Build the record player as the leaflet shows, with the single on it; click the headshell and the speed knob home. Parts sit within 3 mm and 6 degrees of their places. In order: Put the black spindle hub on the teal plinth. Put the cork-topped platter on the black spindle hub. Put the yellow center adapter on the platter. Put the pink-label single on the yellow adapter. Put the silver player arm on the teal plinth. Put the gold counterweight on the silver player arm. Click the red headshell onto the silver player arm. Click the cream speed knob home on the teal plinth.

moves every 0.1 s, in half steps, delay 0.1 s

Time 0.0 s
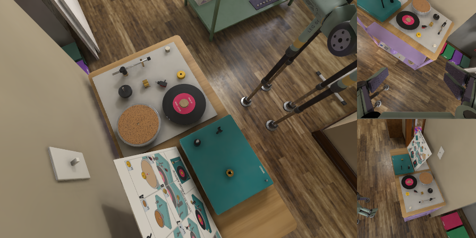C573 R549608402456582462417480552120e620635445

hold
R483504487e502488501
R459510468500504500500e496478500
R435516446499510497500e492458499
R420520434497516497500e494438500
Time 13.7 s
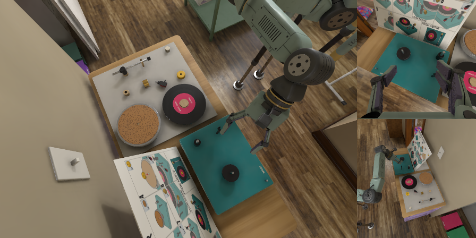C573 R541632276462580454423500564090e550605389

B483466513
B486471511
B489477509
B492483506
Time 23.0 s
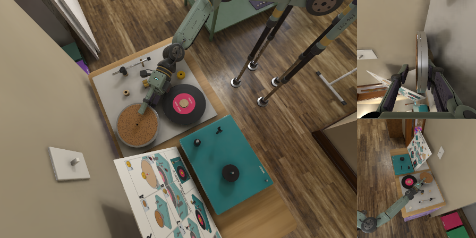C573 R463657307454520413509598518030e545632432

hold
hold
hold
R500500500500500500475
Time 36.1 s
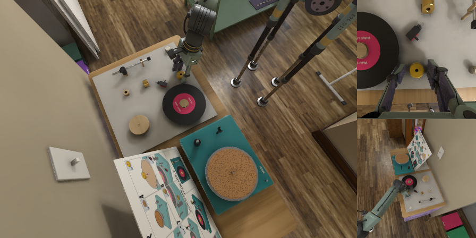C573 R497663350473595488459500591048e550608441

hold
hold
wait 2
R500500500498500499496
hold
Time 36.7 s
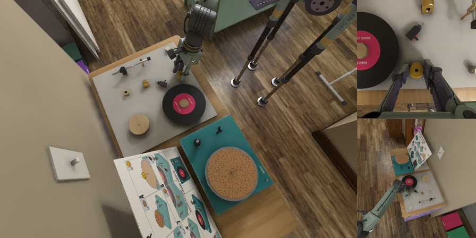C573 R497663350473596488459500591035e550608440

hold
hold
hold
R500488500
R502476496e501484494
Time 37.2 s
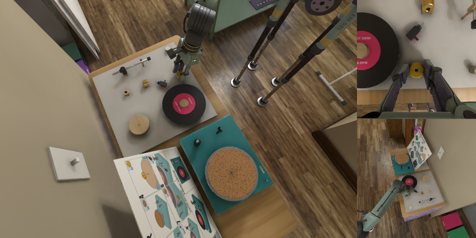C573 R497663350473596487459500591035e550608441

R511464474e497474476
R523458449e491474457
R533452425503496499500e489470440
R537448413503490499500e488470428
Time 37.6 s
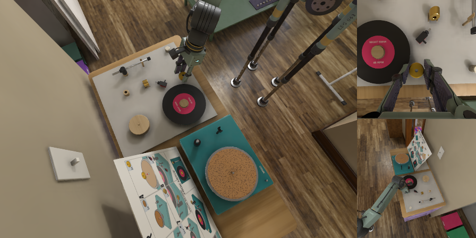C573 R501654341474596488458500591035e549603433

R536446403500482500500e489474422
R534452402500476500500e491484423
R533456400500472500500e493488419
R531458394500468500500e495490411
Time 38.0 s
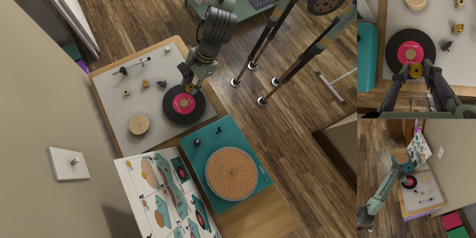C573 R508644321476596485444500583035e547598417

R528464392500468500500e500494407
R528468392498470499500e504496407
R530472393497470501500e509498410
R533474391497470501500e516498406
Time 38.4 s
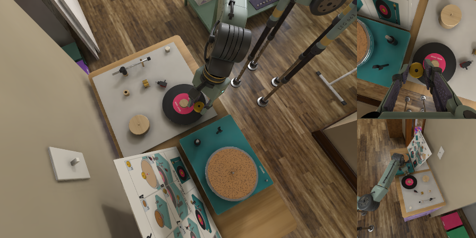C573 R514638301481596480429500570035e547597402

R538484395498470504500e519502408
R546490393498472504500e524504408
R551498396496480503500e527506408
R554502399497488501500e534506411
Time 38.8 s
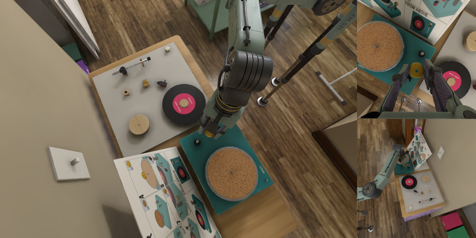C573 R523634276485596476415500553035e553598377

R555508409e536508420
R555512418e538508425
R547514432e535508439
R535512451499500502500
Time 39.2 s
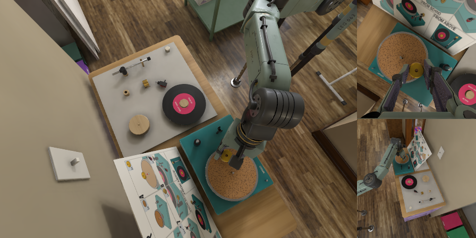C573 R533636261486596475414500551035e559599364

R519506474
R507502490
hold
R500500500
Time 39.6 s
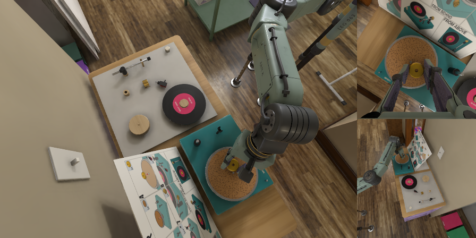C573 R537637256485596475414500551035e562600358

R499500497
R503504481
R509510466
R508516468
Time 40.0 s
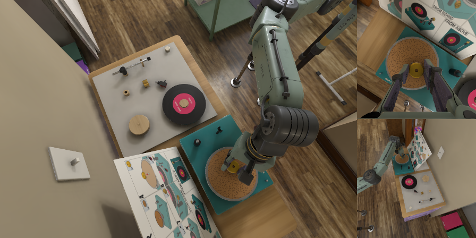C573 R537638254485596475414500551035e563600356

R503516481
R498510495
hold
hold
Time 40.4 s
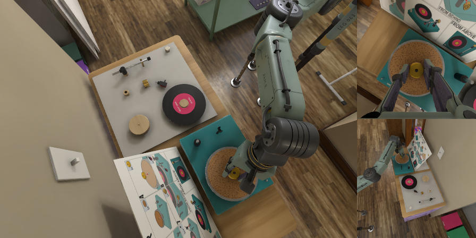C573 R538640250485596475414500551035e566602351

hold
R500502500
R500506500
R501510498
R500512500
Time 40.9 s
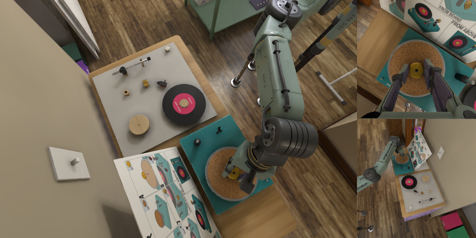C573 R538641250485596475414500551035e566603352

R502510501
R500510500
R500510500
R500512500
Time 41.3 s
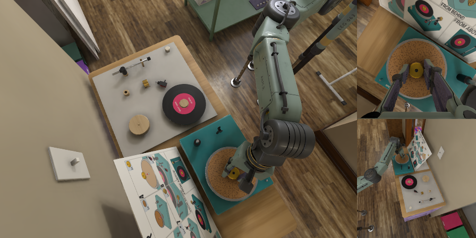C573 R538644250485596475414500551035e565604352

R500510500
R500510500
R500508500
hold
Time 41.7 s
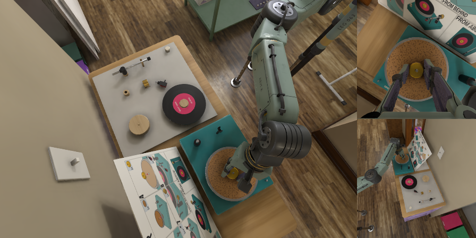C573 R538646250485596475414500551035e565605352

hold
R500502500501500498515
hold
R500502500500500500500
hold
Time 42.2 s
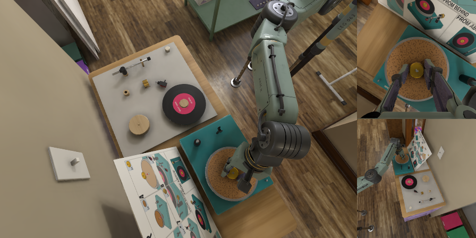C573 R538646250485596475414500551043e565605352

hold
hold
R500494500
R500482500
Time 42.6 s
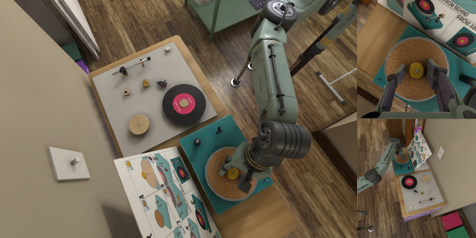C573 R538646250485596475414500551050e565605352

R501470514498508499500e495474518
R506466544496524500500e470468552
R506468565491546500497e457466577
R507474567484568500500e462464580
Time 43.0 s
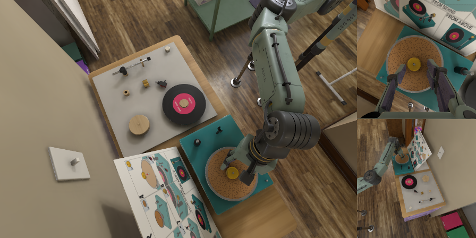C573 R539640256482595475420501561050e563601357

R507480560479580500496e470476570
R503484558474584502500e473492556
R499490556470582505500e475502550
R499494556468582505500e481498549
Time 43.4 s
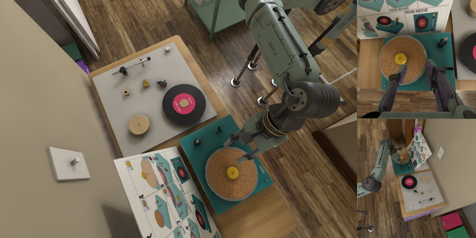C573 R540636270463589474472516595045e554596375

R499498556463580505496e481504544
R498500555459578505500e484504543
R494508558453578507497e485504542
R492510557451574508500e488502539
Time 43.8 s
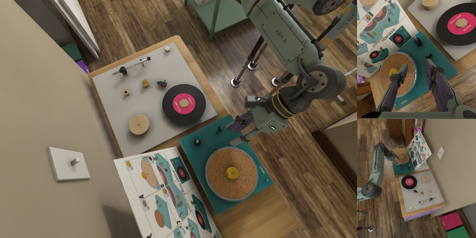C573 R539636282444579475523544587039e551597384

R492514557446570508500
R491516554444568507500
R489522555441566509495
R488528557439560513500
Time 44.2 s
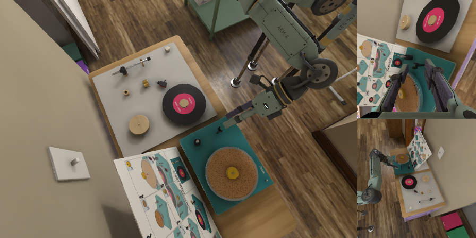C573 R537639293428565477552573544036e548600391

R485538567447550524495e487528525
R480548571463534535500e491516520
R478556575480522542500
R477562576492514541500
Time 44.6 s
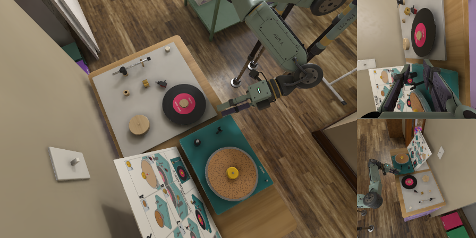C573 R534648308410540482539592506031e545605396

R478560572496510532500
R481552562499506520500
R488536544
R496516520501502503500
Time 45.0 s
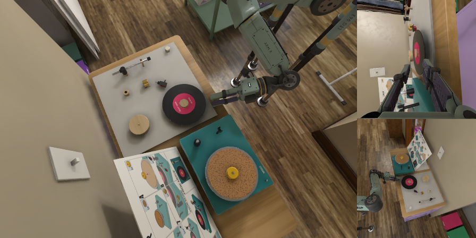C573 R530659320404524485524597503031e544610400

hold
hold
hold
R497502501500500500495
R494506499501500503500
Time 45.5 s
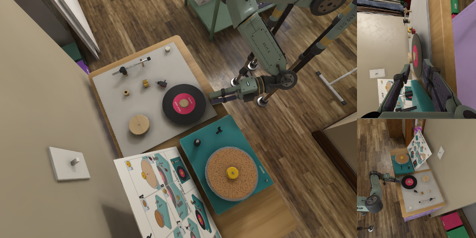C573 R530659321404524486524597503031e544610400

R492508498500500504500
R492510498499500506500
R493510501499500506496
R494508499499500506500
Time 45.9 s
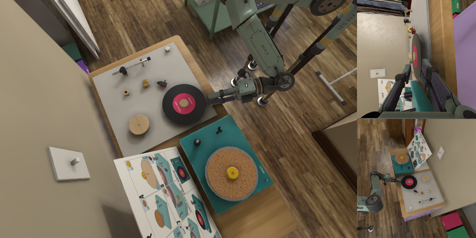C573 R528661321403520486520598503025e544611399

R494508499498500508500
R492508498500500509500
R492508498500500509500
R489504499499500506500
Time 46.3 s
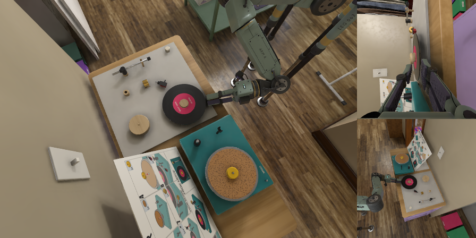C573 R527662321402515486515599502022e544612397

R489502499e501494498
R488500498499500502500
R486500497
R488500498
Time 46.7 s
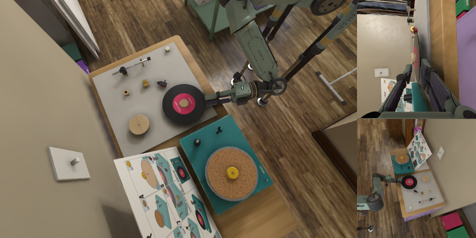C573 R525663320402512486512599502022e544611397

R489500499
hold
hold
R500500500500500500490
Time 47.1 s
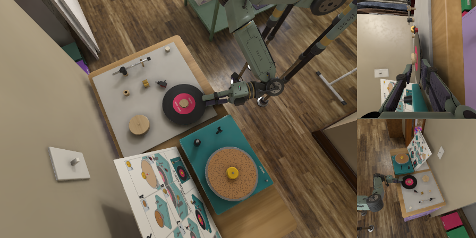C573 R523663320402512486512599501022e544611397

hold
R500498500500500500478
R500496500
hold
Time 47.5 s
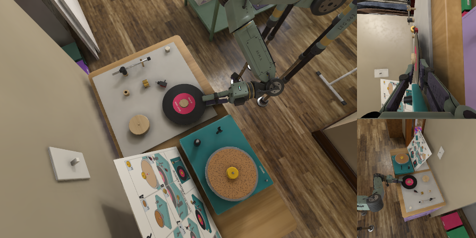C573 R523663320402512486512599502005e544611397

R500498500
R500498500
hold
hold
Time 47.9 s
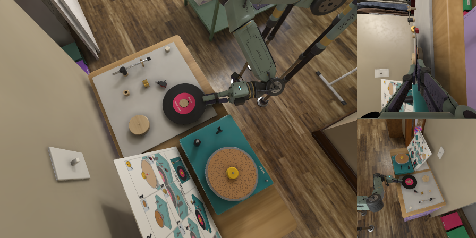C573 R523662320402512486512599502002e544611397

hold
R500486500
R501470498
R507452490500498500500
R514438478500492500500e510460503
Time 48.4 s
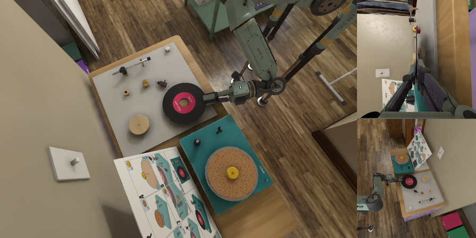C573 R523659320402512486512599502001e544609398

R522424467499484502500e513444509
R527412458498474504500e517436523
R533416452498466504500e510462537
R534428445498464504500e499492540
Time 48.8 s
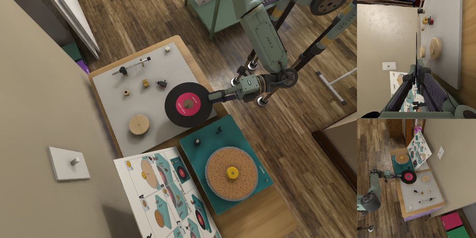C573 R527645314404512475512599502001e547599401

R538450437498464504500e490524527
R543468423498462504500e491528509
R548490414497462505500
R548504410497462505500
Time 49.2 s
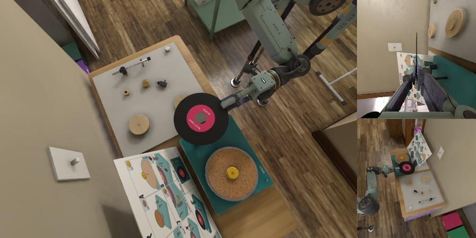C573 R536633298414510449509600504001e546602405

R552520407498460504500e496518469
R550530411498462504500e497520467
R546540418498468504500e497530460
R540544424499474502500e499534454
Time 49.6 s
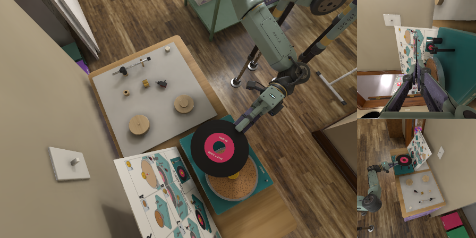C573 R545636282428507431505600505001e545604399

R532540440499484502500e501528455
R525532457500492500500
R515520476
hold
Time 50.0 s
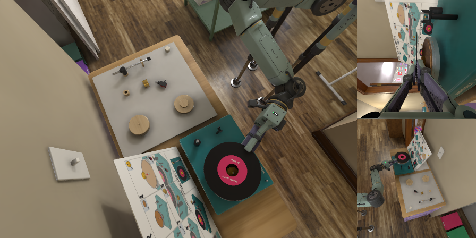C573 R552643269437505422503600504001e545610390

hold
hold
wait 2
R500504500
R503508499
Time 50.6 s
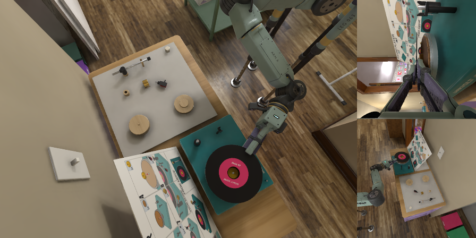C573 R552644268438506422503600505001e545611389

R503510499
R500510500
R499510502
R500510500
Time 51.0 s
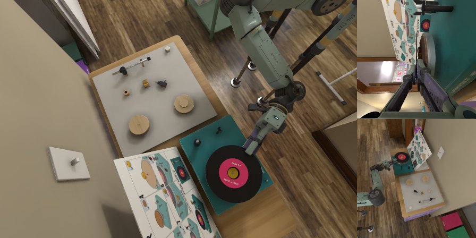C573 R553646268438506422503600505001e545613388

R500510500
R500510500
hold
hold
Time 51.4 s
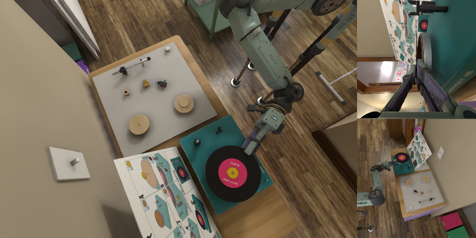C573 R553649268438506422503600505001e545614388

hold
R500492500501500498510
R501486503502500496514
R503486506506500494500
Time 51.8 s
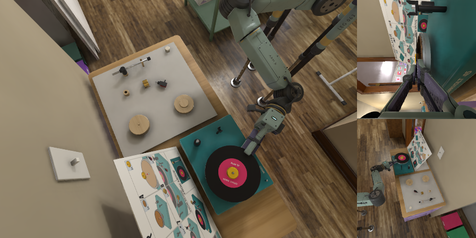C573 R553648268438506422504600505001e545614388

R507492508510500494500
R507500508511500492500
R507508508511500492500e502480505
R503512506507500495500
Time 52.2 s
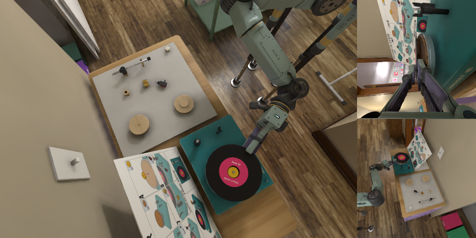C573 R554646269438513423508599510007e545610390

R506512506
R511508513
R516502520
R512498516
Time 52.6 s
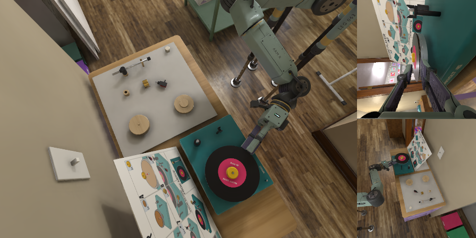C573 R555649271439517423511599514020e545609390

hold
hold
hold
R479500527
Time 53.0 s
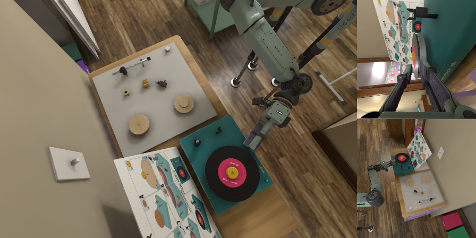C573 R557648273439517423510599514020e545609391

R459500555e492482575
R438498578502500501500e495474604
R431496583506500501504e503468613
R422496583521500507500e511464615
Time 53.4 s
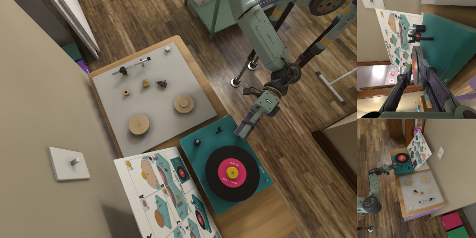C573 R545648287438518423510598515020e545605410

R420496578536498513507e520468608
R414494572550496517500e527460594
R407496568559494520510e533448574
R403492564564492520500e536438551
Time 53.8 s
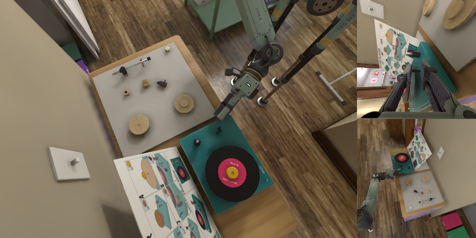C573 R530647301437533429500591541021e548600426

R404492557565488519510e536438530
R403492555564486516500e532444517
R401490554563482513503e526456507
R397490556564480511500e513476500
